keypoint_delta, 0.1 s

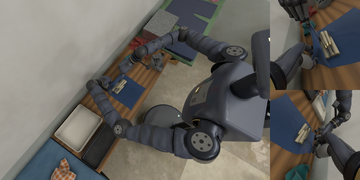R -41 782 462, -32 91 27, -64 0 -77, 0, tips 15 40 124, 16 55 125, 6 45 63, -10 43 56, -22 42 51. L -146 856 378, 0 100 0, -45 0 -90, 1, tips 17 -44 119, 22 -60 123, 6 -60 122, -9 -40 62, -21 -39 56. Base. Camera 876, 6 92 38, 100 -7 0

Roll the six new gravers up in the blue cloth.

R500500500t501507498i501493498m500500500r500500500l501499500 L496499499502500503498500495t500497500i500503500m499503499r500500498l500500498 B500500500
